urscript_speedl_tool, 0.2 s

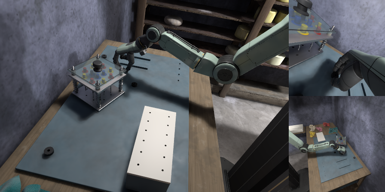R -45 565 855, -6 100 2, -93 -7 35, 22, tips 19 35 149, 31 75 150, 8 77 150, -13 49 75. Base. Camera 1493, 8 66 75, 99 -12 0

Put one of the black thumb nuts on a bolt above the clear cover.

speedl(in_tool([0.011, 0.022, -0.150, 0.00, 0.00, 0.00]), a=5)
rq_move(240)
set_thumb([0.000, 0.000, 0.000])
set_index([0.000, 0.000, 0.000])
set_middle([0.000, 0.000, 0.000])
set_ring([0.000, 0.000, -0.005])
set_base([0.000, 0.000, 0.00])
